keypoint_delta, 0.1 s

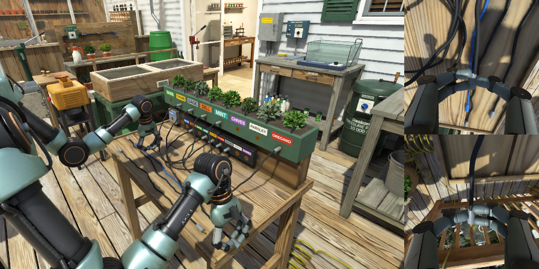R 74 556 422, 24 96 -15, 75 -9 65, 6, tips 0 -13 130, 12 9 130, -12 10 132. L -255 568 950, 1 99 11, -73 9 -68, 5, tips 0 13 130, 12 -8 132, -12 -11 132. Base. Camera 629, -1 47 89, 100 3 0

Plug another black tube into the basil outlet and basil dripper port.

R493466495518499515509497508t500518488i500486491m500483489 L459481481535500500527497493t500475481i500523483m500522485 B500500500
